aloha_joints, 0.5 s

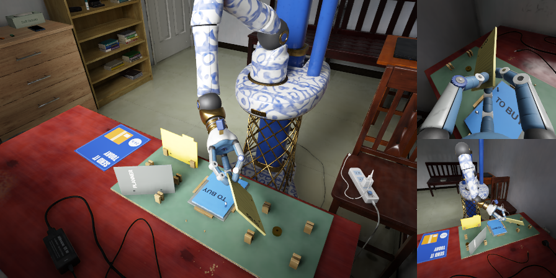R joints 22 50 17 120 120 52 -49, 594 120 872, 64 67 -37, 41 -71 -57, 12, tips 0 -3 144, 16 11 147, -15 13 147. Torso joints 521. Base. Camera 1037 323 1377, -67 -42 -61, -52 86 -2
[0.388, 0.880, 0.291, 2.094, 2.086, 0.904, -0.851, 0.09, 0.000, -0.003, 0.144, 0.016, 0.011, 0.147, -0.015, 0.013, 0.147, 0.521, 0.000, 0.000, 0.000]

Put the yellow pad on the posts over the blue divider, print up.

[0.630, 1.035, 0.322, 2.309, 2.183, 1.184, -0.651, 0.08, 0.000, 0.011, 0.135, 0.014, 0.007, 0.146, -0.015, 0.006, 0.147, 0.521, 0.000, 0.000, 0.000]
